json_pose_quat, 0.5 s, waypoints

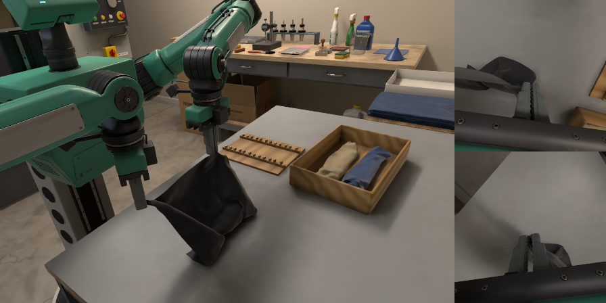R 447 -184 173, 0 -1 -100, -78 62 0, 8. L 468 48 174, 0 0 -100, 10 99 0, 2. Base. Camera 830 -488 514, -45 76 -48, 87 48 -6
{"right": {"position": [0.447, -0.184, 0.173], "rotation": [0.002, 0.434, -0.901, 0.002], "gripper": 0.008}, "left": {"position": [0.468, 0.048, 0.174], "rotation": [0.001, 0.053, 0.999, -0.002], "gripper": 0.002}, "base": [0.000, 0.000, 0.000]}

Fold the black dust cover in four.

{"right": {"position": [0.441, -0.180, 0.245], "rotation": [0.002, 0.423, -0.906, 0.004], "gripper": 0.005}, "left": {"position": [0.460, 0.051, 0.246], "rotation": [0.000, 0.053, 0.999, -0.001], "gripper": 0.001}}
